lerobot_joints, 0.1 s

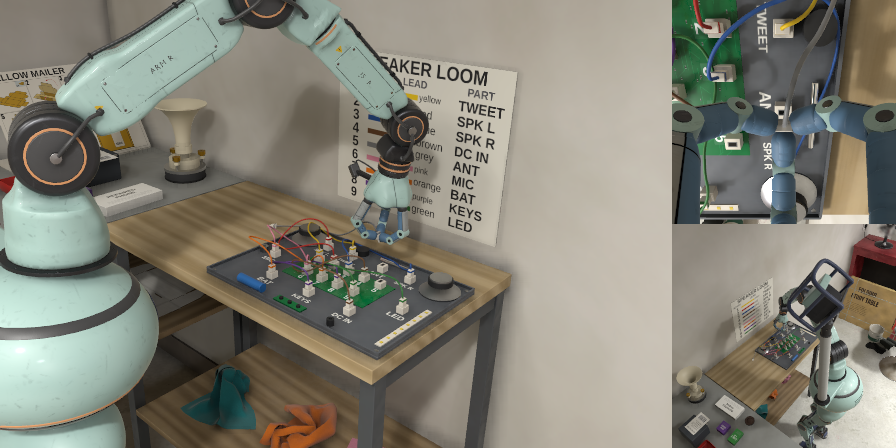R joints 23 46 85 15 50 -4, 521 -185 75, 0 18 -98, 87 -49 -9, 8, tips 0 -13 131, 12 6 131, -9 5 131. Torso joints 306. Base. Camera -412 -900 603, 69 61 -39, 67 -74 2
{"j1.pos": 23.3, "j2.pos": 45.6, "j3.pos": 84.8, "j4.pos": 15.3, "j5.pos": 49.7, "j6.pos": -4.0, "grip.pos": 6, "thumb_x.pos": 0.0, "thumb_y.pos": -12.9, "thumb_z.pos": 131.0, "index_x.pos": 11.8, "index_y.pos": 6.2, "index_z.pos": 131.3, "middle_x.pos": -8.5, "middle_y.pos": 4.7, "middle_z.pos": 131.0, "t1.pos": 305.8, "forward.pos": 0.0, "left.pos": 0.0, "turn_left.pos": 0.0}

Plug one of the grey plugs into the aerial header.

{"j1.pos": 23.0, "j2.pos": 46.4, "j3.pos": 85.5, "j4.pos": 15.6, "j5.pos": 47.7, "j6.pos": -4.1, "grip.pos": 0, "thumb_x.pos": 0.0, "thumb_y.pos": -8.5, "thumb_z.pos": 128.0, "index_x.pos": 6.8, "index_y.pos": -0.8, "index_z.pos": 126.8, "middle_x.pos": -8.0, "middle_y.pos": 3.2, "middle_z.pos": 130.5, "t1.pos": 305.8, "forward.pos": 0.0, "left.pos": 0.1, "turn_left.pos": 0.0}
